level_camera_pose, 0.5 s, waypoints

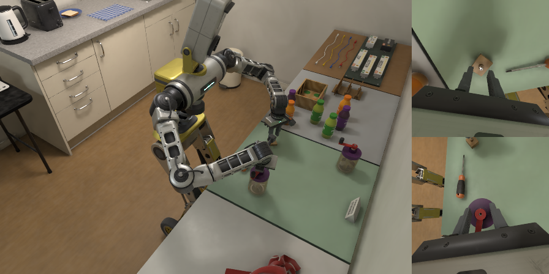R 226 921 825, 16 87 47, 94 0 -33, 42. L 341 1026 1127, 0 100 0, -88 0 -48, 32. Base. Camera 1079, 0 68 74, 100 0 0
R556730456516587547594500467042 L585756532500600500412500452032 B500500500

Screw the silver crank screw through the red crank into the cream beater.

L585762532500600500412500452032
